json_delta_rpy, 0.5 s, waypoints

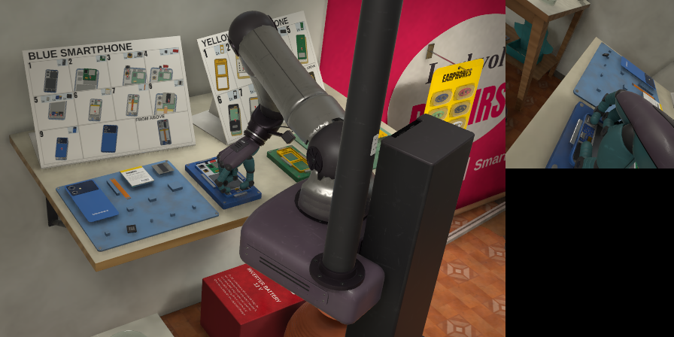R 469 -201 13, -7 8 -99, 28 96 6, 16, tips 17 25 107, 18 68 108, 7 45 64, -10 42 57, -21 41 52. Base. Camera -525 971 1042, 53 -66 -53, -75 -66 7

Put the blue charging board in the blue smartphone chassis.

{"arm": {"position": {"x": 0.2, "y": -0.2, "z": 2.8}, "rotation": {"roll": 0.1, "pitch": 0.0, "yaw": 0.0}, "grip": 0.25, "thumb": {"thumb_x": -1.0, "thumb_y": -6.0, "thumb_z": 0.0}, "index": {"index_x": -1.0, "index_y": 4.0, "index_z": -1.0}, "middle": {"middle_x": 0.0, "middle_y": -1.0, "middle_z": 8.5}, "ring": {"ring_x": 0.1, "ring_y": -1.1, "ring_z": 5.7}, "little": {"little_x": 0.0, "little_y": -1.5, "little_z": 5.4}}}
